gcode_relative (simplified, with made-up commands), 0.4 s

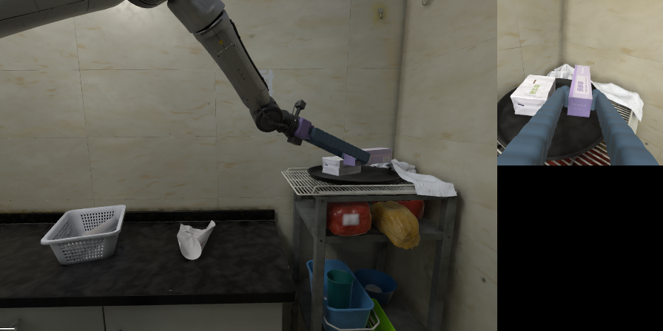R -55 -1200 354, -28 -89 -37, -95 31 -1, 51. Camera -461 -223 489, 69 -71 -17, -72 -69 -1

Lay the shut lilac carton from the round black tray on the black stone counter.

G91 G1 X0.1 Y0.8 Z4.2 A-0.1 B0.3 C0.0 S47.8
